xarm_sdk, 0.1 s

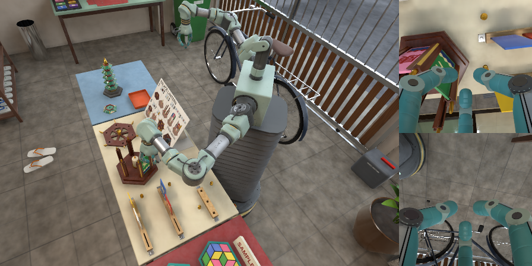R 531 -430 375, -1 0 -100, 44 -90 0, 24, tips 0 -20 147, 17 10 147, -17 10 147. L 429 433 220, 0 0 -100, -92 40 0, 24, tips 0 20 146, 17 -10 146, -18 -10 146. Base. Camera 77 1048 1241, 13 -64 -76, -96 -27 7
right.set_servo_cartesian([531.5, -430.1, 375.4, 179.9, 0.4, 25.9])
right.set_gripper_position(143)
right.move_thumb(0.0, -20.3, 146.8)
right.move_index(17.2, 9.8, 146.6)
right.move_middle(-17.2, 9.6, 146.7)
left.set_servo_cartesian([428.9, 432.9, 219.6, 180.0, 0.1, -113.4])
left.set_gripper_position(144)
left.move_thumb(0.0, 20.1, 146.4)
left.move_index(17.3, -10.0, 146.1)
left.move_middle(-17.6, -9.9, 146.3)
base.move(0.0, 0.0, 0.0)

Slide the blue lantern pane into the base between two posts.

right.set_servo_cartesian([531.0, -429.9, 375.9, 179.9, 0.4, 25.9])
right.set_gripper_position(145)
right.move_thumb(0.0, -20.5, 146.9)
right.move_index(17.4, 9.7, 146.8)
right.move_middle(-17.3, 10.1, 146.9)
left.set_servo_cartesian([420.4, 439.0, 226.4, 179.9, 0.1, -111.9])
left.set_gripper_position(145)
left.move_thumb(0.0, 20.2, 146.4)
left.move_index(16.7, -9.2, 146.0)
left.move_middle(-17.1, -9.6, 146.2)
